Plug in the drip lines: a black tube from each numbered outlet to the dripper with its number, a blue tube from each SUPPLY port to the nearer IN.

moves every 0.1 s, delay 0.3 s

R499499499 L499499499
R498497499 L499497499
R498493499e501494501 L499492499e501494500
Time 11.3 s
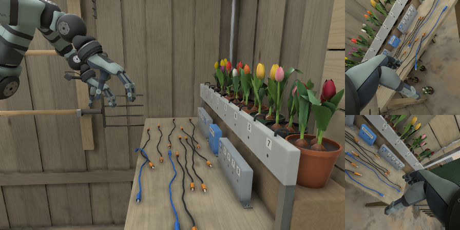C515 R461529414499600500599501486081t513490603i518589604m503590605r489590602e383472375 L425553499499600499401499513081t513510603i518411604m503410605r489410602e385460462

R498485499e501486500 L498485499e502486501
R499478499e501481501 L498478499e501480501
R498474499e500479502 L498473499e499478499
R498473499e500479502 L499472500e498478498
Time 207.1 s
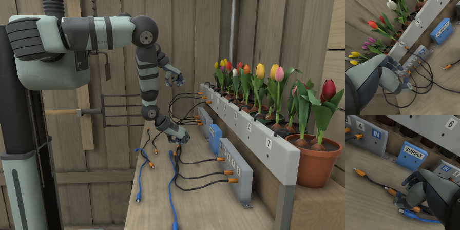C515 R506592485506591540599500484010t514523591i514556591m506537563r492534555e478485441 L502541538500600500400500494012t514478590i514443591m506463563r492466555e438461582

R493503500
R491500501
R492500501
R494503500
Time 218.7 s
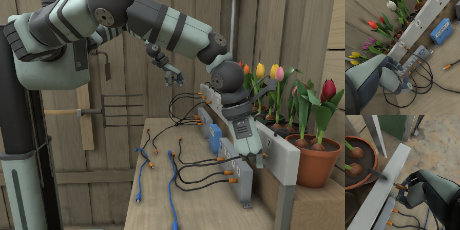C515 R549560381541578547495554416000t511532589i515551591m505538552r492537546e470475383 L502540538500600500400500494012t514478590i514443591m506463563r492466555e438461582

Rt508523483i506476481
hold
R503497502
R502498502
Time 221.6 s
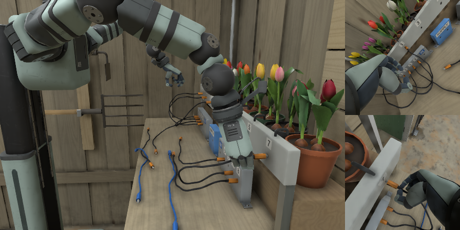C515 R544561380541578547495554416000t514529591i516546592m505537562r492534555e466474377 L502541538500600500400500494012t514478590i514443591m506463563r492466555e438461582

R507498503t503514491i503484490m500500497r500500497
R508497503t504519488i503481486
R511496504t504518489m500500497r500500498
R512496505i503482487m500500497r500500498
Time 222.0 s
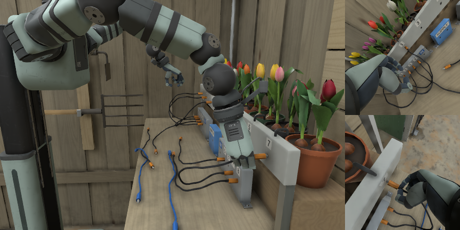C515 R544561380540578547495554416000t513531590i517546592m505537562r492534555e467474378 L502541538500600500400500494012t514478590i514443591m506463563r492466555e438461582

R513495506r500500498
R515495506m500500497r500500498
R517495506r500500498
R515495506m500500498r500500498
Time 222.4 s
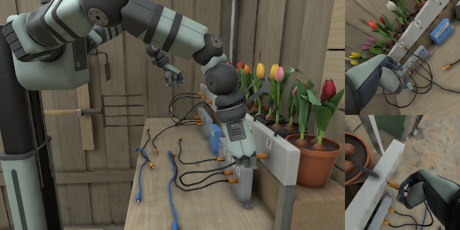C515 R545561380540579547494553416000t512532589i516545591m506537558r492534552e468475380 L502540537500600500400500494012t514478590i514443591m506463563r492466555e438461582

Rm500500498r500501498
hold
hold
R510496504t506514493i503484489 L502501502500497500500
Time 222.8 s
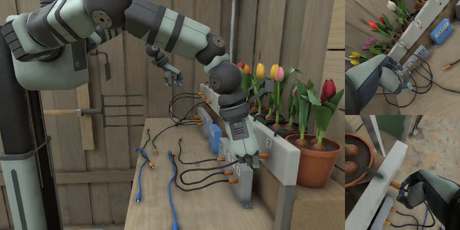C515 R547561381540579547493553416000t511533588i516545592m506537555r492534550e470476383 L502540538500600500400500494012t514478590i514443591m506463563r492466555e438461582

R508496503t505504498i501494495m500500503r500499503 L502501503500493500500e505500496
R505497502t504493502i499507499m500499506r500499505 L502501503500489501500
R503498501t504489504i499511500r500500506 L501501504500486501500
R500498500t503488504i499511500r500500505 L501500505500484500500
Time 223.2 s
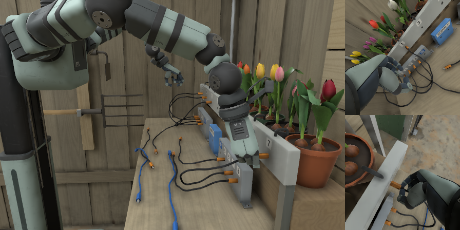C515 R547561381540579547494553416000t510533588i516545592m506537554r492535548e470476383 L502540538500600500400500491012t514478590i514443591m506463563r492466555e439460582

R493498498t501493501i499508500m500501504 L499500505500483499500
R486492494t500498499i499502500r500500501 L497499504500483499500
R483487492500499500500i500499500 L496498504500483500500
R484487492499497501500 L498498504500483500500
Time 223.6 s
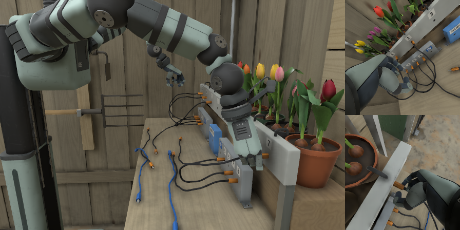C515 R549560381541578547495554416012t514522592i514557591m506536559r492534555e469476381 L503541540499600500405499470012t514478590i514443591m506463563r492466555e443458577

R485491493498494502500 L500500505500483500500
R485493496497488502500i500499500 L501501505500484500500e511489478
R482494497495484503500 L500500504500487500500e508486477
R481494498494482503500 L499499503500490500500e505489482
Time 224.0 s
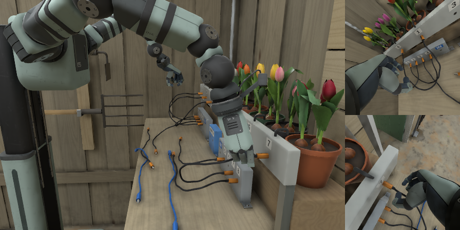C515 R542556378539579548497553415013t514521590i514557591m506537562r492534556e464472376 L503541541500600500415500447012t514478590i514443591m506463563r492466555e448455570

R481494499494482503500 L498499502500493500500
R483494503493482503500 L498499502
R485494507493482502500
R487493511493482502500
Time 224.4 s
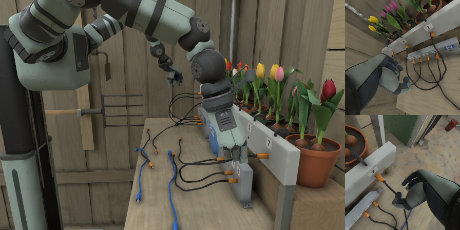C515 R535554376524584550516547413013t514522590i514557591m506537563r492534556e459467372 L503541543499600500426499433012t514478590i514443591m506463563r492466555e451450562

R487493514493482501500
R488493517493482501500
R488493520493482500500
R489493521493483500500
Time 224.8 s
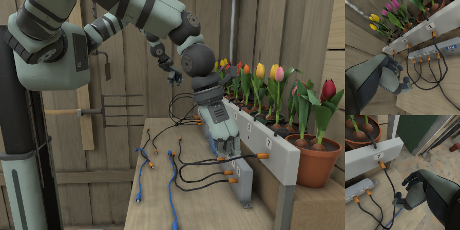C515 R528552379508589545537539416013t514522590i514557591m506537563r492534556e456463371 L503541543499600500427499432012t514478590i514443591m506463563r492466555e451450561

R490493521493483499500
R491493521493482499500
R491493520493482499500
R490493520494482498500
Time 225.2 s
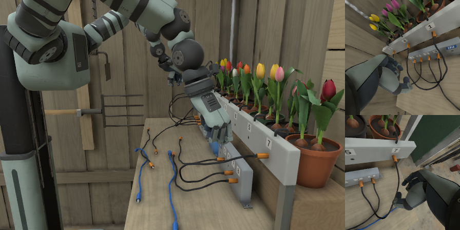C515 R523549387497593536559531425013t514522590i514557591m506537563r492534556e455458373 L503541543500600500427499432012t514478590i514443591m506463563r492466555e451450561

R489494520494482498500
R490493521494482497500
R490493521494482497500e499495502
R490494520494482496500
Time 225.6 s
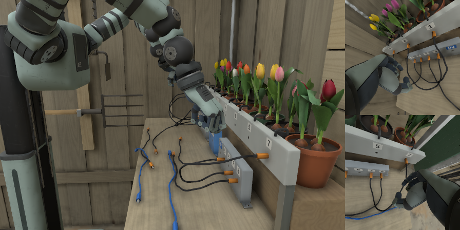C515 R520547396491596525578523441013t514522590i514557591m506537563r492534556e453454375 L503541543499600500427499432012t514478590i514443591m506463563r492466555e451450561

R489494520494482496500 L499500500
R489494520495482496500
R489493521495482495500
R489494520496483495500
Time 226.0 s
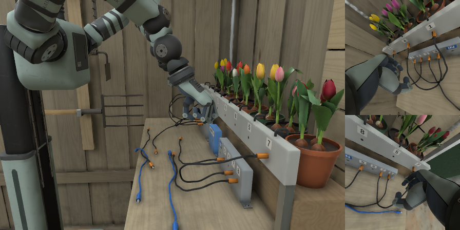C515 R516545404490599514592514463013t514522590i514557591m506537563r492534556e452451376 L503541543499600500427499432012t514478590i514443591m506463563r492466555e452449561

R490494520496483495500
R490495517496484495500
R491495514497486496500
R494496510499491497500
